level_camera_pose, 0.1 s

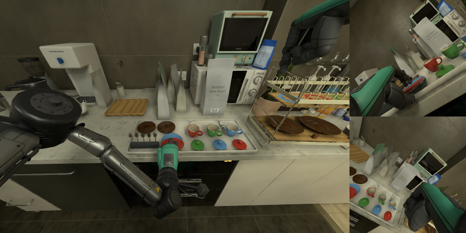R 251 67 278, 0 99 17, 0 -17 99, 0, tips 21 44 81, 17 48 125, 6 44 74, -10 40 67, -22 39 60. L -8 420 323, 0 71 70, 1 70 -71, 27, tips 15 -26 125, 24 -68 126, 6 -68 126, -10 -40 66, -22 -39 59. Base. Head 0 30. Camera 469, 0 59 81, 100 0 0
R563517319500599517500483599000t500500500i500500500m500500500r500500500l500500500 L498605331500571570501570429027t500500500i500500500m500500500r500500500l500500500 B500500500 E500500

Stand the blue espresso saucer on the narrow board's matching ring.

R563517319500598517500483598000t500501499 L498605331500571570501570429025t500497500i500503500m500502500
